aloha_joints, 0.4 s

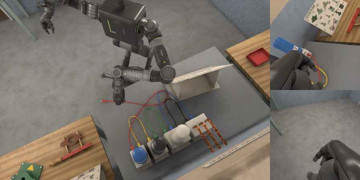R joints 128 108 -85 134 -96 105 -74, 278 -442 1209, 42 39 -82, 31 -91 -28, 16, tips 15 25 124, 15 69 126, 7 44 74, -10 40 66, -22 39 60. L joints 75 45 -81 118 36 -99 84, 476 206 1022, 6 15 -99, -94 -32 -11, 16, tips 15 -25 124, 15 -69 126, 6 -44 74, -10 -40 66, -22 -39 60. Torso joints 371. Base. Camera 762 541 2089, -34 -24 -91, -45 89 -6
[1.304, 0.781, -1.409, 2.063, 0.626, -1.725, 1.465, 0.17, 0.015, -0.025, 0.124, 0.015, -0.069, 0.126, 0.006, -0.044, 0.074, -0.010, -0.040, 0.066, -0.022, -0.039, 0.060, 2.237, 1.879, -1.479, 2.347, -1.682, 1.834, -1.285, 0.17, 0.015, 0.025, 0.124, 0.015, 0.069, 0.126, 0.007, 0.044, 0.074, -0.010, 0.040, 0.066, -0.022, 0.039, 0.060, 0.371, 0.000, 0.000, 0.000]

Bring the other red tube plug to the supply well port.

[1.018, 0.632, -1.172, 2.047, 0.470, -1.596, 1.379, 0.17, 0.015, -0.025, 0.124, 0.015, -0.068, 0.125, 0.006, -0.044, 0.074, -0.010, -0.040, 0.066, -0.022, -0.039, 0.060, 2.236, 1.881, -1.480, 2.348, -1.683, 1.832, -1.285, 0.17, 0.015, 0.025, 0.125, 0.015, 0.069, 0.126, 0.007, 0.044, 0.075, -0.010, 0.040, 0.066, -0.021, 0.039, 0.060, 0.371, 0.000, 0.000, 0.000]
